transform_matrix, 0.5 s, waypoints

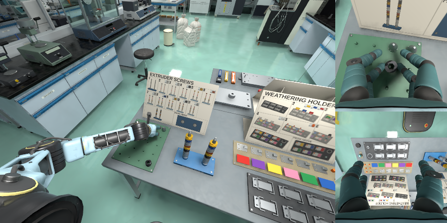R 360 -426 432, 0 0 -100, 0 100 0, 112, tips 19 -66 131, 19 66 131, -19 66 131, -19 -66 131. L 554 265 44, 64 8 -77, 13 -99 0, 37, tips 19 27 131, 19 -26 131, -19 -21 133, -19 21 133. Base. Head 19 46. Camera 130 25 687, 66 23 -72, 32 -95 0
right matrix: -1.000 -0.001 -0.003 0.360 -0.001 1.000 0.001 -0.426 0.003 0.001 -1.000 0.432; gripper: 0.112; thumb: 0.019 -0.066 0.131; index: 0.019 0.066 0.131; middle: -0.019 0.066 0.131; ring: -0.019 -0.066 0.131
left matrix: 0.760 0.127 0.637 0.554 0.098 -0.992 0.081 0.265 0.642 0.001 -0.766 0.044; gripper: 0.037; thumb: 0.019 0.027 0.131; index: 0.019 -0.026 0.131; middle: -0.019 -0.021 0.133; ring: -0.019 0.021 0.133
base: 0.000 0.000 0.000
head: 0.329 0.801

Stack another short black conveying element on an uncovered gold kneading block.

right matrix: -1.000 -0.001 -0.003 0.359 -0.001 1.000 0.001 -0.427 0.003 0.001 -1.000 0.432
left matrix: 0.747 -0.217 0.629 0.519 -0.168 -0.976 -0.138 0.160 0.644 -0.003 -0.765 0.189; gripper: 0.036; thumb: 0.019 0.026 0.131; index: 0.019 -0.027 0.131; middle: -0.019 -0.011 0.131; ring: -0.019 0.013 0.131
